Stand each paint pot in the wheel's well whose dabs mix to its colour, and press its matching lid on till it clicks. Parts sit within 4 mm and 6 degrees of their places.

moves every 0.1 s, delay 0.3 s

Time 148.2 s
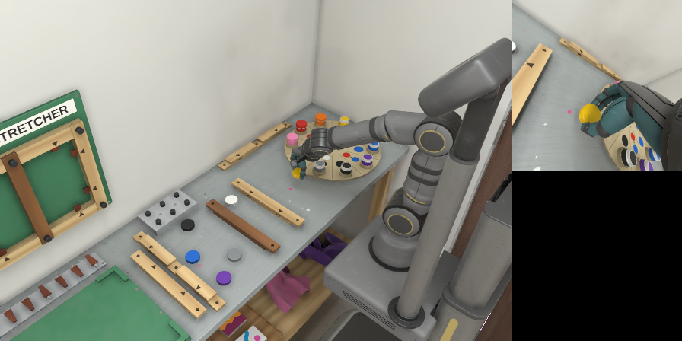C541 R533737527500600499467501594033t513515604i518562605m503561605e599654462

R534499559500506500500
R534500559500506499500
R534500560501506499500
R534500559501505500500
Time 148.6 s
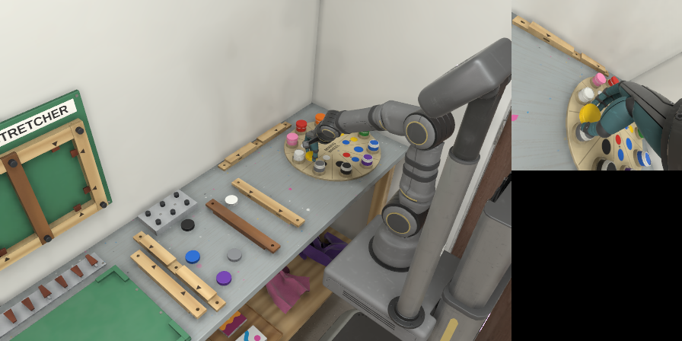C541 R544737548500600499474501596033t513515604i518562605m503561605e593654468

R534500559501505500500
R534500559501505500500
R533500559501505500500
R533500559501506500500
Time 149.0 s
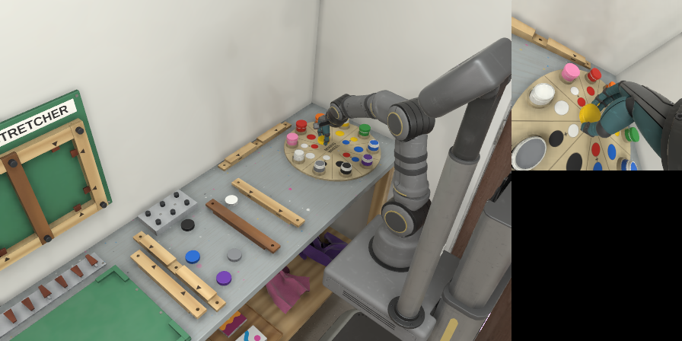C541 R556737570500600499481501598033t513515604i518562605m503561605e586657480

R533500558500506500500
R532502557500505500500
R530504553501505500500
R522512539501504500500
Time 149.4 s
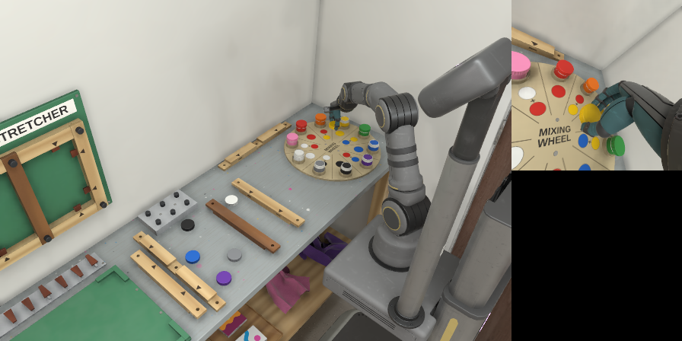C541 R567737591500600500488500599033t513515604i518562605m503561605e584664495

R512518523
R504515510
Rt501513498i500492499m501496499
hold
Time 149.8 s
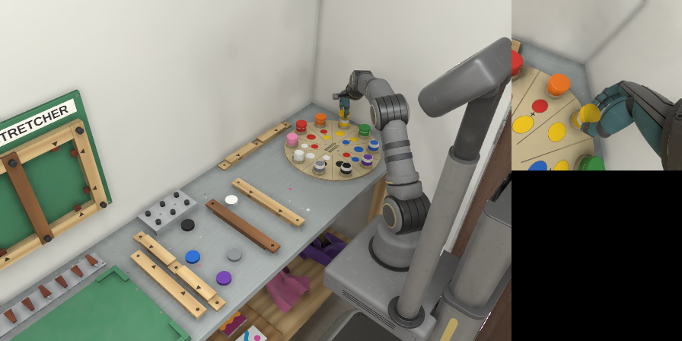C541 R577740609500600499493501600033t513515604i518562605m503561605e585674508

R499500499
hold
hold
R499502499
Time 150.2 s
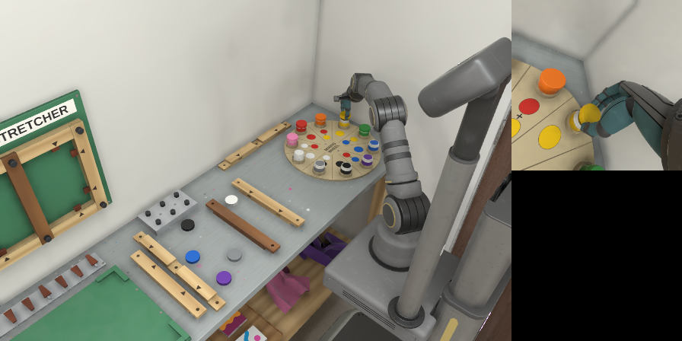C541 R577743610500600500494500600034t513515604i518562605m503562605e585675509

R499504499
R499506499
R500506499
R500506499
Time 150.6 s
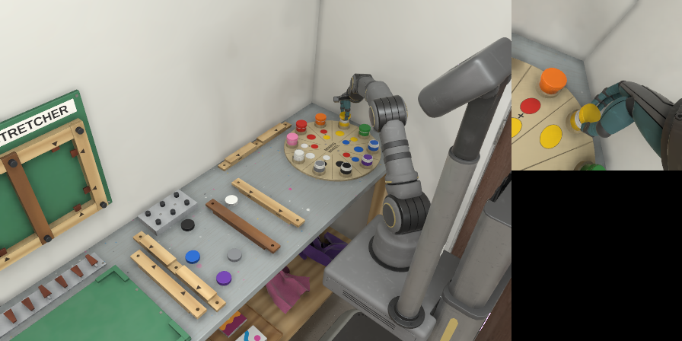C541 R577743610500600500494500600034t513515605i518562606m504562605e585675509

R500505500t501510499i499494499m500496500
Rt500503500i500498500m500499500
Rt500499500i500501500m500501500
Rt500499500i500501500
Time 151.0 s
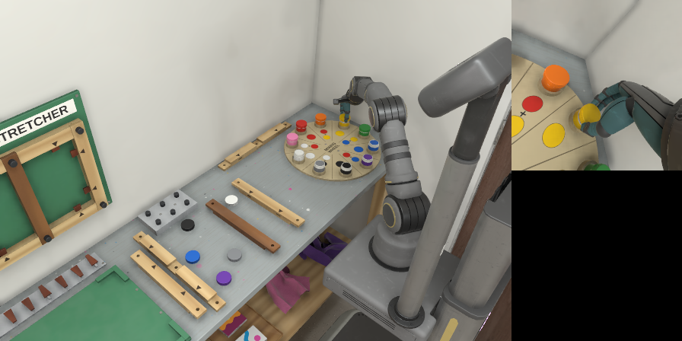C541 R577746610500600500494500600034t513515605i518562606m504562605e585675509

Rt500498500i500502500m500502500
Rt500498500i500502500m500503500
Rt500495500i500506500m500506500
Rt500497500
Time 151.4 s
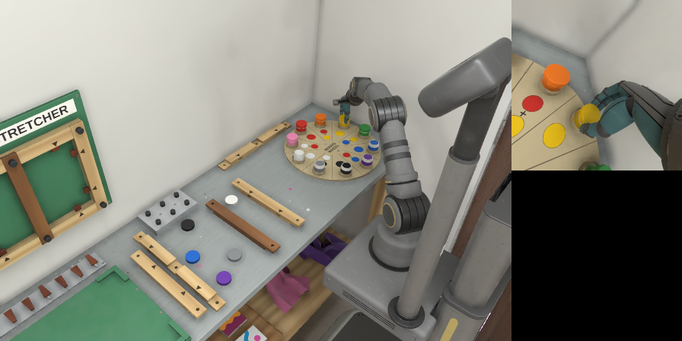C541 R577746610500600500494500600038t513513605i518564606m503563605e585675509

hold
hold
hold
hold
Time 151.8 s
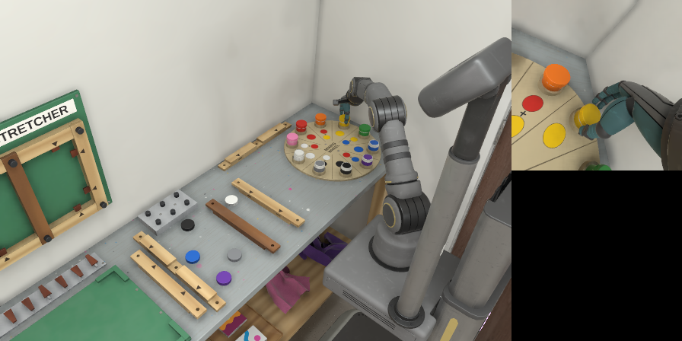C541 R577746610500600500494500600047t513510605i518569606m503569606e585675509

hold
hold
R500500499
hold
R499500499
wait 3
R500493500
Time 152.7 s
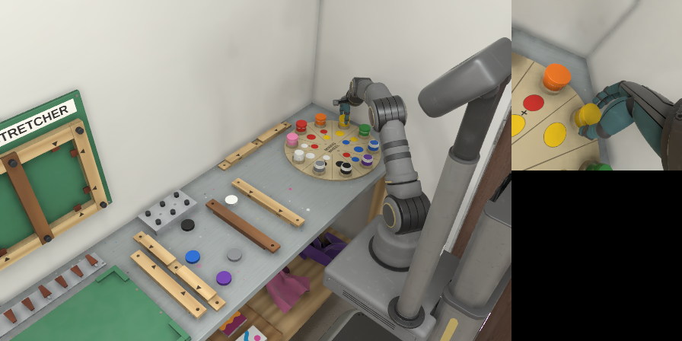C541 R577746610500600500494500600047t513510605i518569606m503569606e585675509

R500487498
R500487491
R500492483
R500498480
R500502483
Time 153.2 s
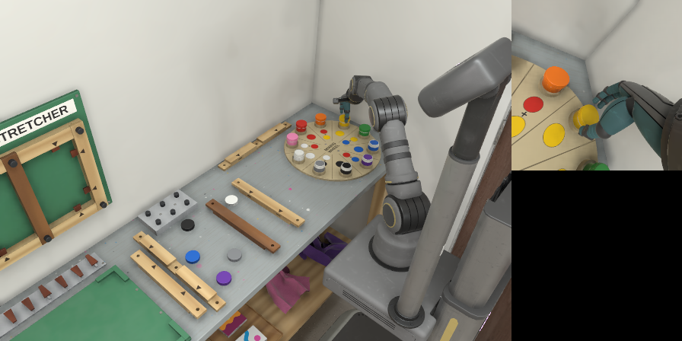C541 R577743609500600500494500600047t513510605i518569606m503569606e585674507

R500508490
R500512496
R500515499
R500518499i499500500
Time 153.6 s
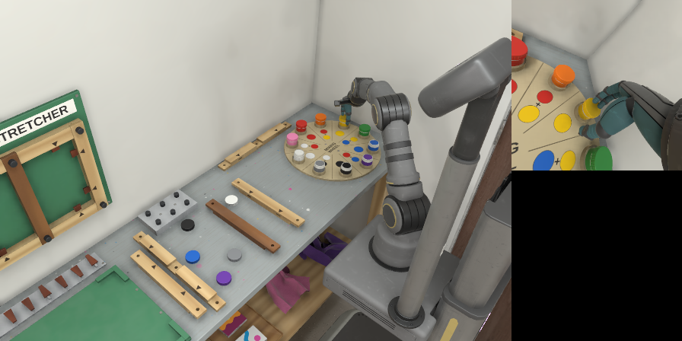C541 R577743603500600500494500600047t513510605i518569606m503569606e585669503

R500518499
Ri499500500
Rm500501501
hold
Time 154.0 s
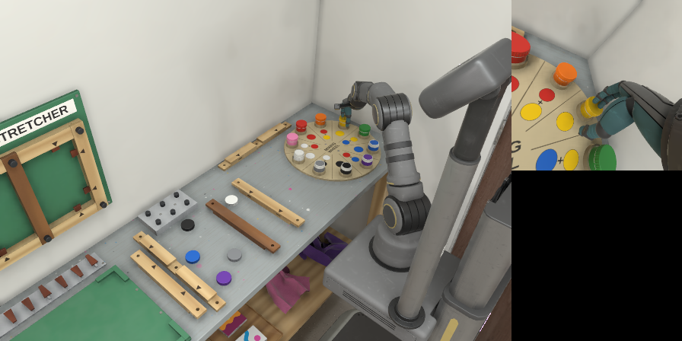C541 R577744603499600504494496600047t513509605i518569605m503568605e586669503

R500516499
R500514499m501502502
R500504499
R498492497
R486483488496498499500
R472477476498495500500t500497500i500503500m500504501
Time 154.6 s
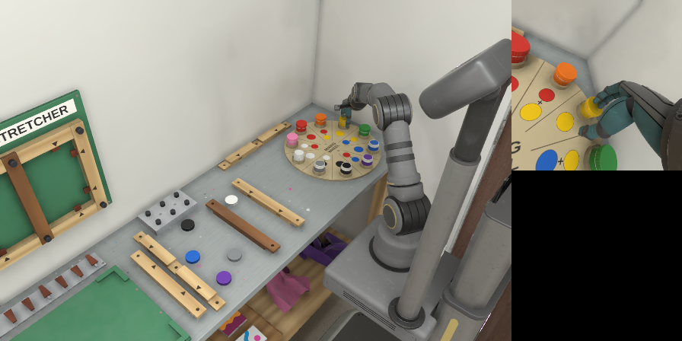C541 R577744602499600504494496600047t513509605i518569605m503569605e586669503

R460482465499493500500i500503500m500502500
R455491460499492500500m499501499
R452498458499492500500
R451500457499492500500m500500499
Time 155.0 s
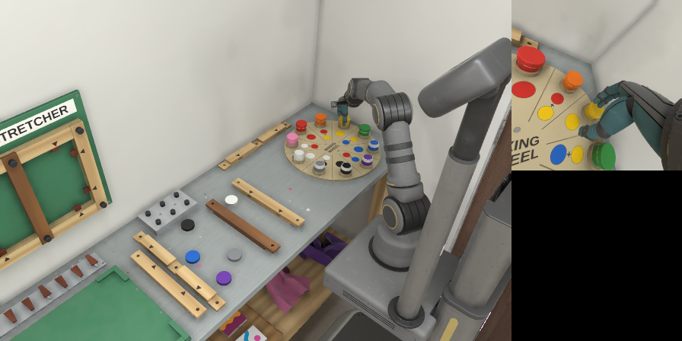C541 R569738595500600501489499599052t513508605i517571605m504572606e584665496

R450500457499492500500
R450500457500492500500
R451500457500492500500
R451500457499492500500
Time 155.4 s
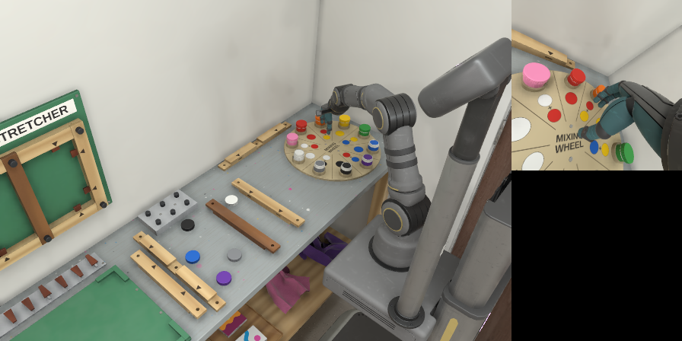C541 R552738579500600500479500598053t513507605i517572605m504572605e582660485

R451500457499492500500
R451500457499492500500
R451500457500492500500
R451500457500492500500
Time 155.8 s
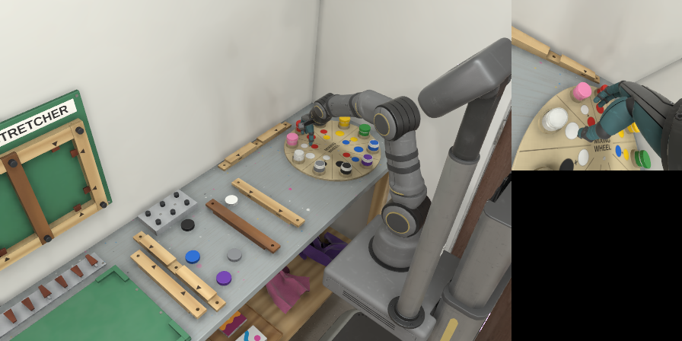C541 R535738563500600500469500595053t513506605i517572605m504572605e581658477

R451500457500492500500
R451500457499492500500
R451500458499492500500
R451500458500492500500
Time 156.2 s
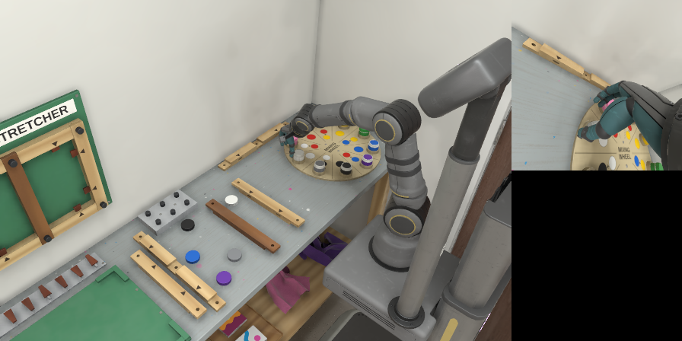C541 R518738546500600500460500592053t513506605i517572605m504572605e580657473

R450500457500491501500
R451500457500492501500
R451502457500492501500
R452505458500492500500
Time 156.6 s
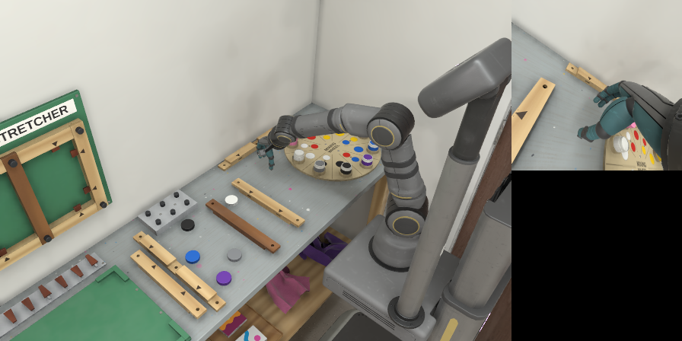C541 R500738530500600500451500587053t513506605i517572605m504572605e575658470

R455514461500491500500
R461524466499491500500
R475530478
R488529490
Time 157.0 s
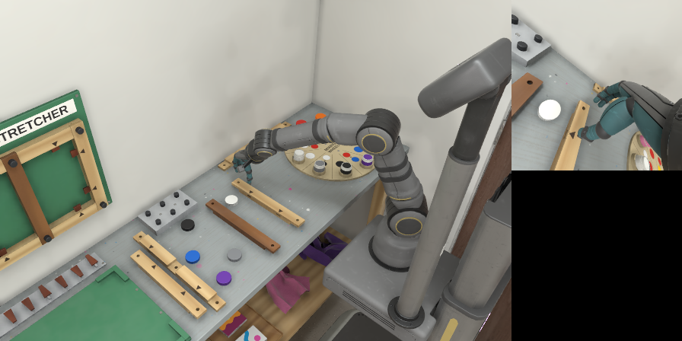C541 R483740514500600501442500582053t513506605i517572605m504572605e567661467

R497519498
hold
hold
hold
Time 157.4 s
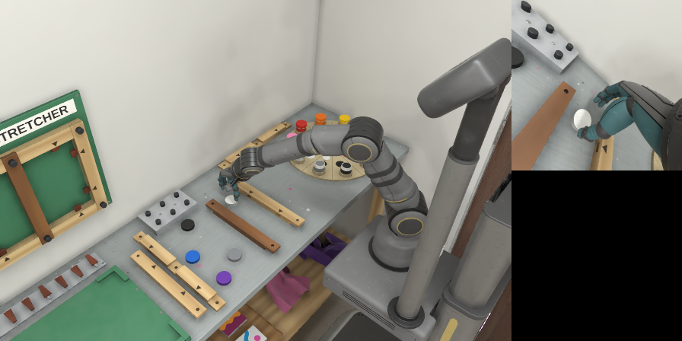C541 R476749508500600500438500579053t513506605i517572605m504572605e560665466

hold
hold
R501500502
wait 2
R501499501
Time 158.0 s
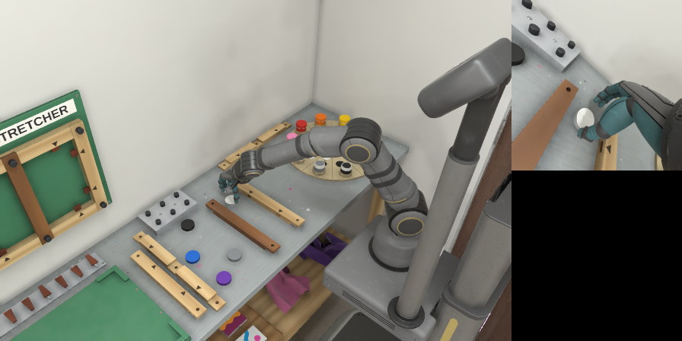C541 R477750508500600500438500579053t513506605i517572605m504572605e560665466

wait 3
R501505501
R501509501
R501513501
R501512501t500502500i500497500m500497500
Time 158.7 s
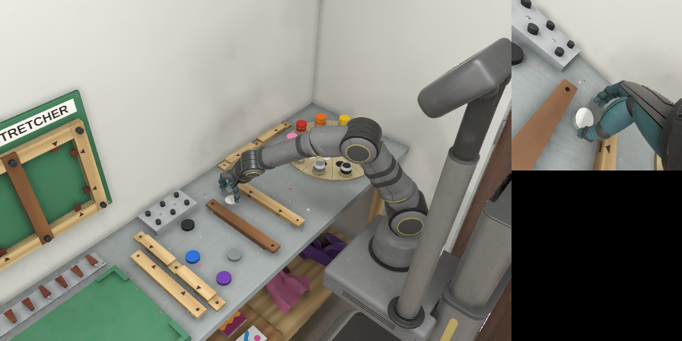C541 R477750509500600500438500579053t513506605i517572605m504572605e560665466

R501510500t500504500i500495500m500495500
R501506500e498501503
Rt500504500i500495500m500495500
Rt500504500i500495500m500495500
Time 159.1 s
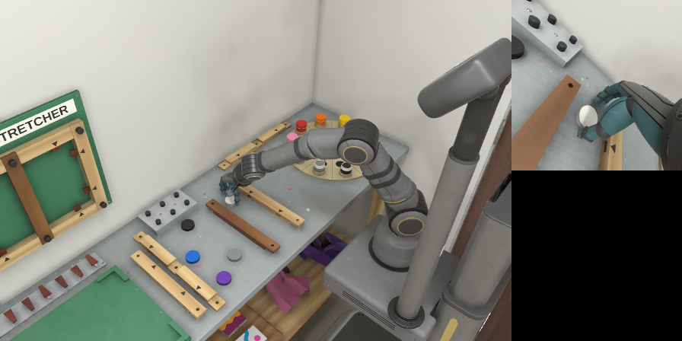C541 R477754509500600500438500579051t513507605i517571605m504571605e558667466

R500500501i500495500m500495500
Rt500504500i500495500m500495500
Rt500504500i500495500m500495500
R500498501t500500499i500499500m500495500
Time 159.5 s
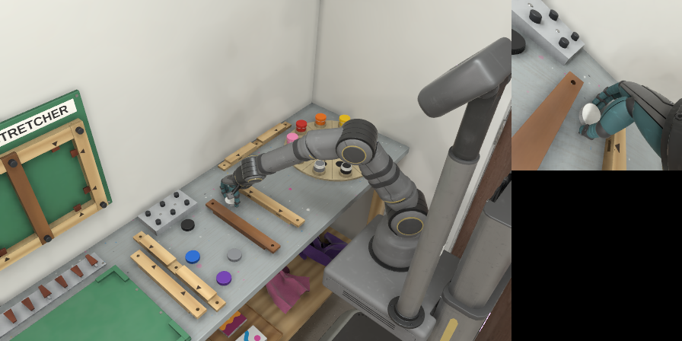C541 R477755509500600500438500579040t513512605i517565605m504565605e558667467

R501488501500499500500t500504499i500498499m500499499
R503477503500498500500t500511498i500494499m500498499
R511466510500496500500t501518497i500490498m500497499
R521461519500494500500t501513498i500492498m500497499
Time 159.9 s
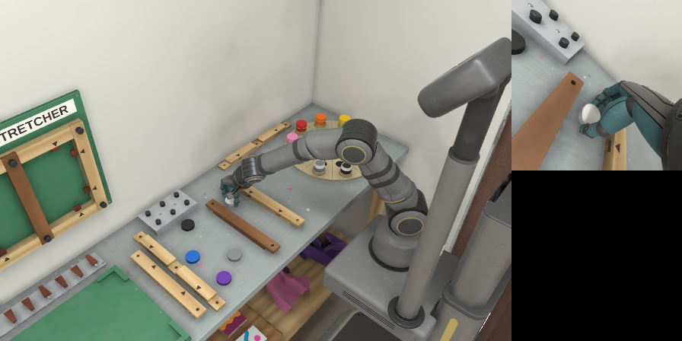C541 R477755509500600500438500578037t513512605i517562606m504560606e558666467

R532464528500493500500t501513498i500491498m500495499
R540473534500493500500
R545483538500493500500t501513498
R547490540500492500500t501515498i499490498
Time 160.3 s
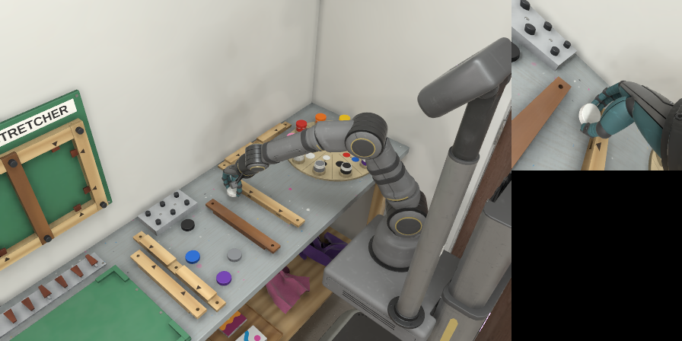C541 R482743513500600500434500575034t513514604i518561605m504561605e568661470

R547495541500492500500t501517497i499488498m500494499
R547497542500492500500t502518496m500494498
R547499541500493499500i500488497
R548500541500493499500
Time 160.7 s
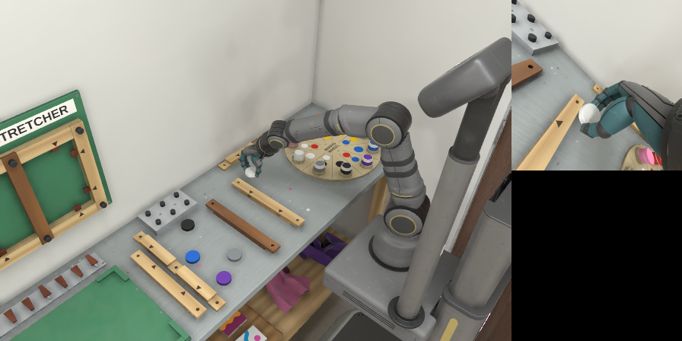C541 R497737527500600500427500568034t513514604i518561605m504561605e579657473

R548500541500492499500t501518496
R548500542500492500500
R548502542500492500500
R545506539500492500500
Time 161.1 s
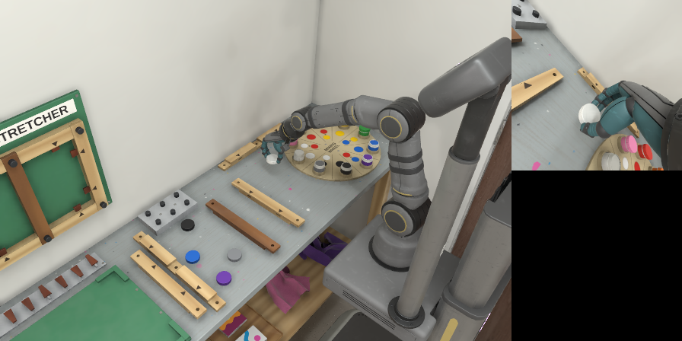C541 R514737542500600500421500562034t513514604i518561605m503560605e585657477

R531512528
R515517514
R504515503
hold
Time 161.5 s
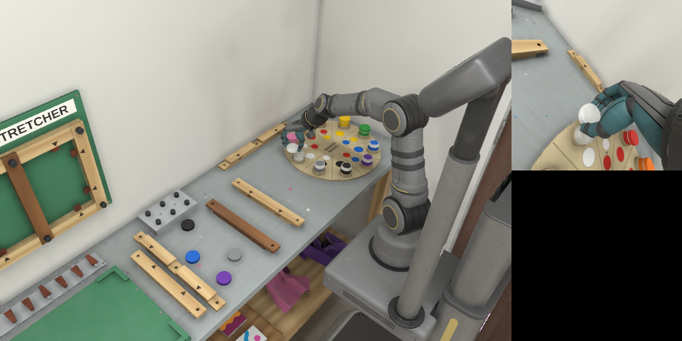C541 R530738557500600500416500554034t513514604i518561605m503560605e588658484

hold
hold
R499500500500499500500
hold
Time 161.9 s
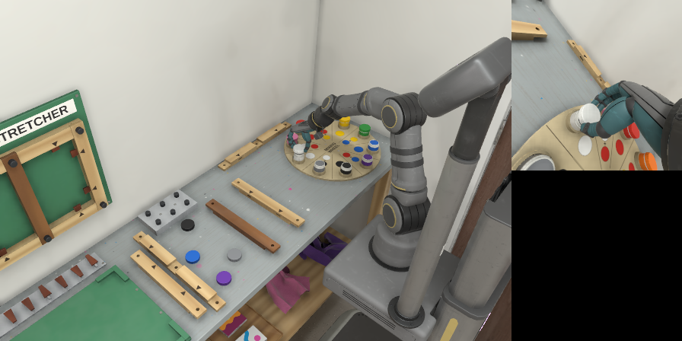C541 R532743559500600500415500553034t513514604i518561605m503560605e588659486

hold
R500500501
R500502501
R501504501
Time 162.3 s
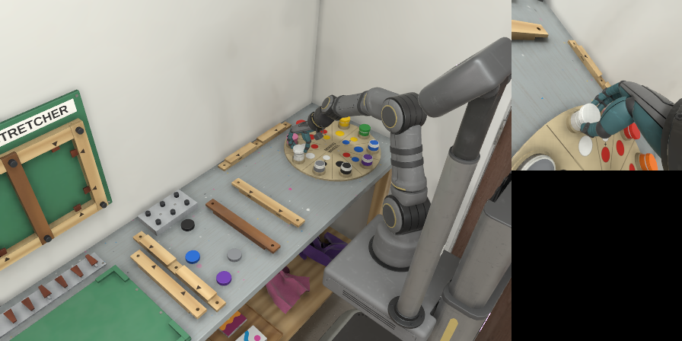C541 R532743559500600500415500552034t513514604i518561605m503560605e588659486

R501505501
R500506501
R500505500
R500505500t500514498i499491498m500496499
Rt500505500i500497500m500499500
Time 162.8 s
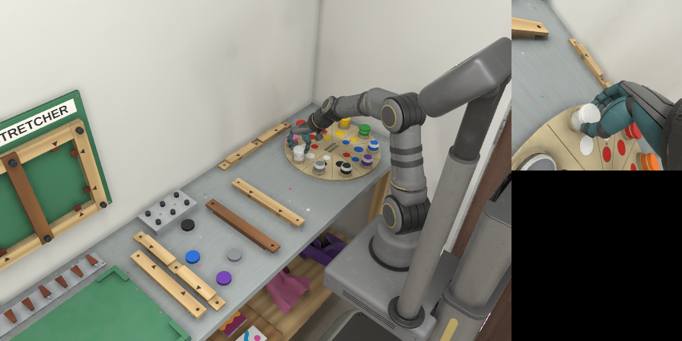C541 R532744559500600500415500552034t513514604i518561605m503560605e587659487

Rt500499500i500501500m500501500
Rt500499500
Rt500499500i500502500m500502500
Rt500498500i500502500m500503500
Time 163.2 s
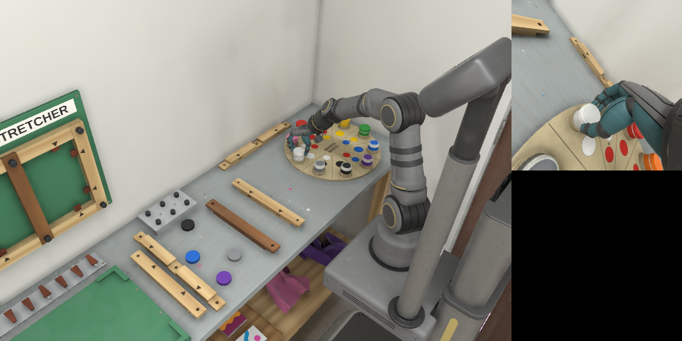C541 R532746559500600500415500552036t513513605i518562605m503561605e587660488

Rt500495500i500506500m500507500
Rt500496500
Rt500499500
Ri500502500
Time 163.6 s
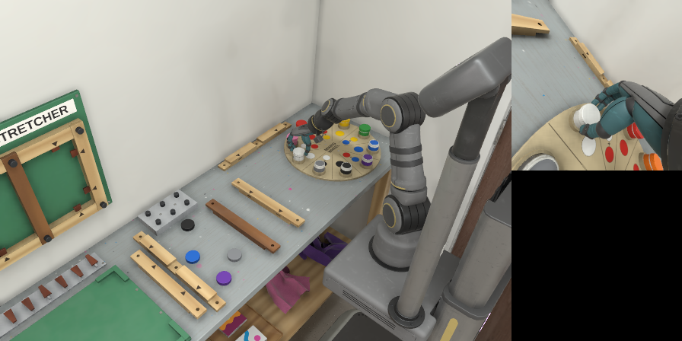C541 R532746559500600500415500552041t513510605i518565605m503565605e587660488

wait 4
R499501500
hold
hold
hold
R500493500
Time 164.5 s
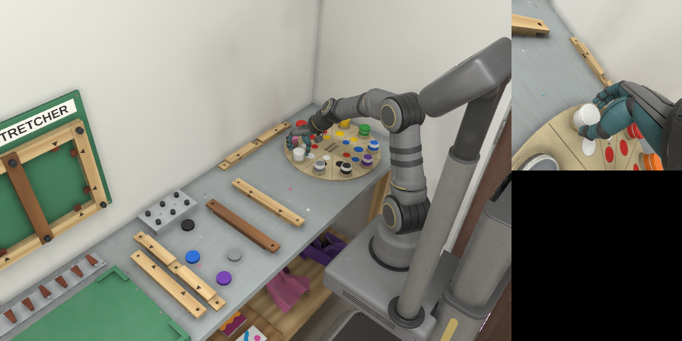C541 R532746559500600500415500552047t513509605i518569605m503569605e587660488

R502487499
R508487494
R514492489
R517498488
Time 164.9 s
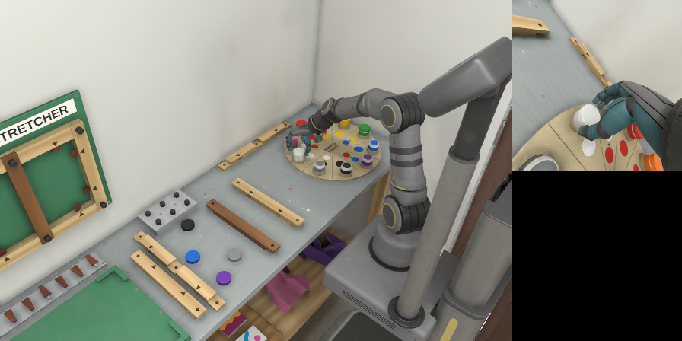C541 R532744559500600500415500552047t513509605i518569605m503569605e587659487

R514502490
R509507494
R504511498
R501513500
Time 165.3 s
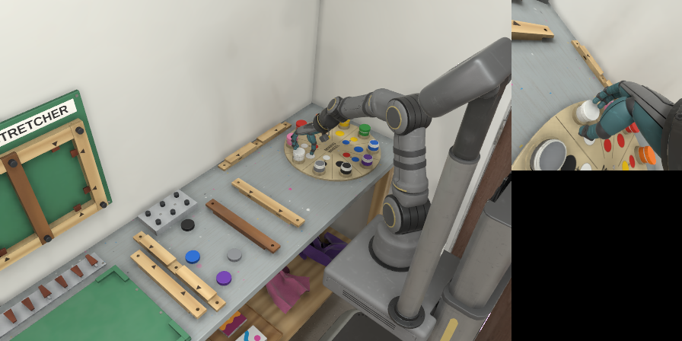C541 R537742555500600500415500552047t513509605i518569605m503569605e590657482

R500515500
R500516500m500501501
hold
Ri499501501
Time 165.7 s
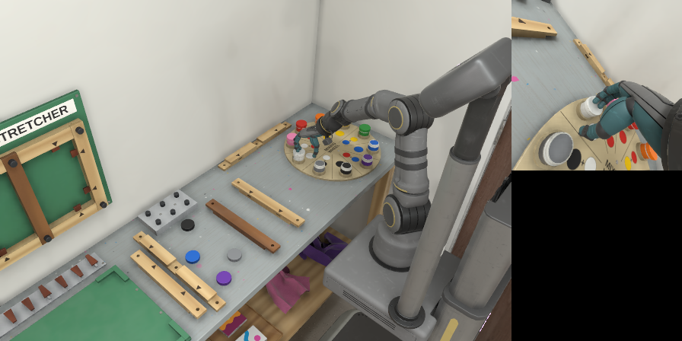C541 R538744554499600501415498552046t513509605i518568605m503568604e590657482

Ri499502501
Rm500503502
R501512500
R500501499i499503501
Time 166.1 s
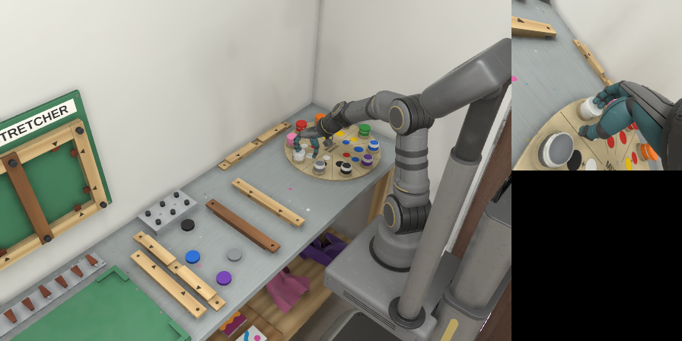C541 R538744554497600502415497552046t513509605i518568605m503567604e590657483

R497490497498498497500m500504502
R483482488498493497500
R468478477499487498500t500497500i500503500m501504500
R455485467500483499500i501502500m500502499
R449493463500481500500m500501499
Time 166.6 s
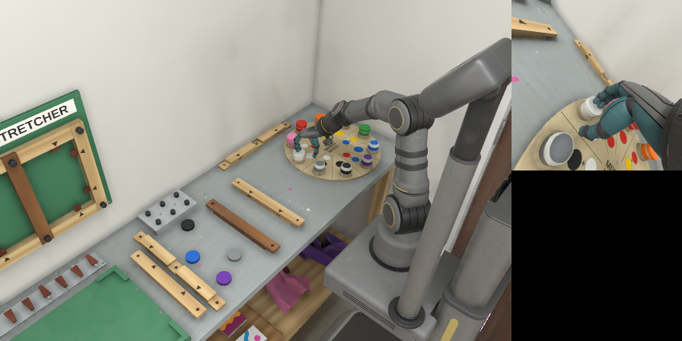C541 R537743554499600501414499551048t513509605i517570606m503571606e590657480

R446498461500481500500
R446500461499481500500m500499500
R446500460499481500500
R446500460500481500500
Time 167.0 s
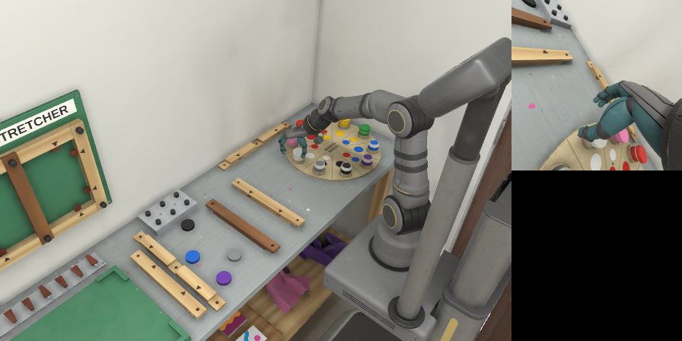C541 R522738542500600501405500532053t513507605i518572606m503573605e588657479

R447500461500481501500
R447500461500481501500
R447500461499481501500
R446500461500481500500
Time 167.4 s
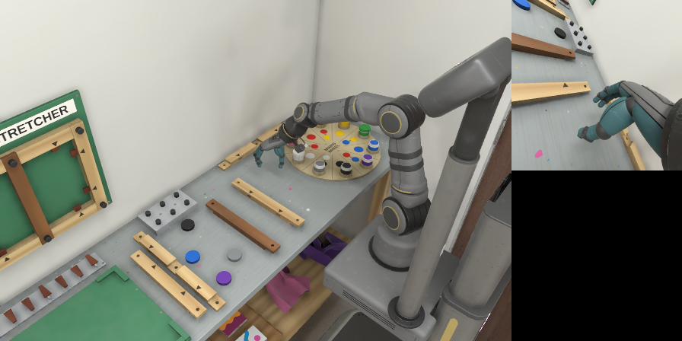C541 R503738526501600500400501509053t513507605i518572606m503572605e582658481

R446500461500481500500
R447500461500481500500
R447500461500481501500
R447500461500481501500
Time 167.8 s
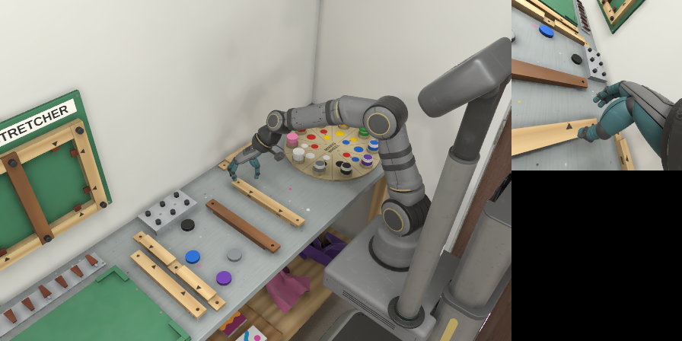C541 R484738511501600500401501485053t513507605i518572606m503572605e572663485

R447501461500481501500
R447504461499481501500
R450513464499480501500
R456523468500481501500
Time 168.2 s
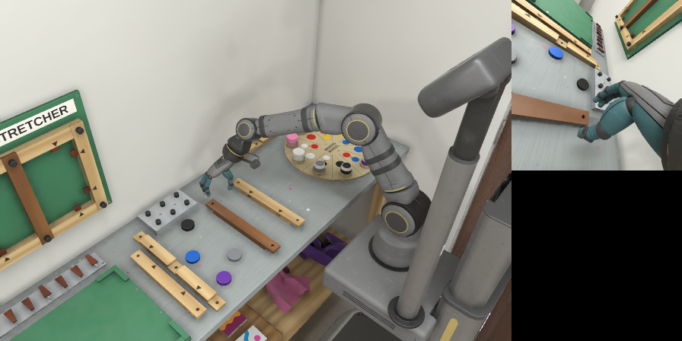C541 R465738497501600500408501462053t513507605i518572606m503572605e558673488

R472529480500486501500
R487529491
R497519499
R500508501
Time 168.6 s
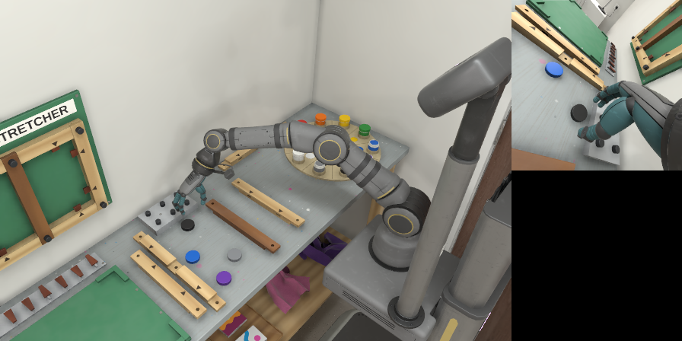C541 R448744483501600500420501440053t513507605i518572606m503572606e542691485

hold
hold
hold
hold
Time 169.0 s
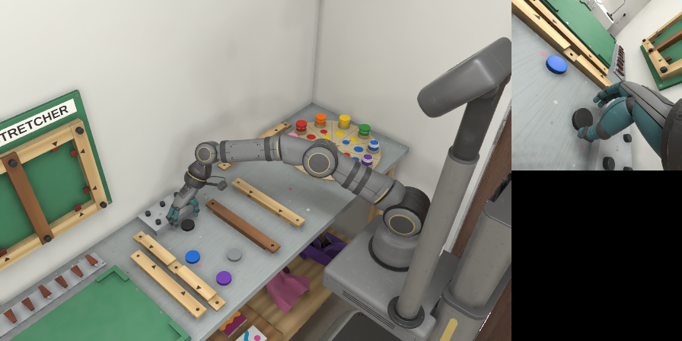C541 R446750482500600500422500438053t513507605i518572606m503572606e541694486

hold
R501499501
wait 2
R502504501
R503508502
R503511502
R502511501t500503500i500499500m500497500
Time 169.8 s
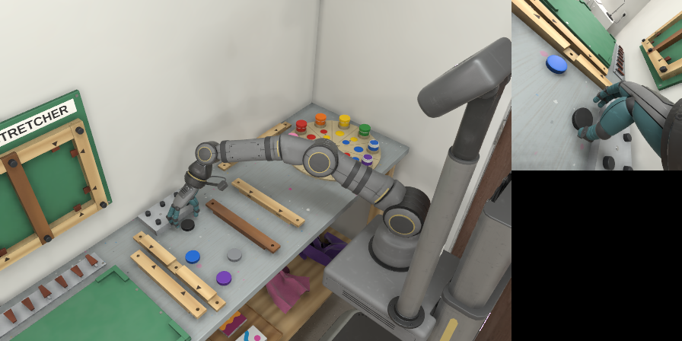C541 R446750482500600500422500438053t513507605i518572606m503572606e541694486

R501509500t500505500i500497500m500495500
R500505501m500495500
R500502501t500504500i500496500m500495500
Rt500504500i500496500m500494500
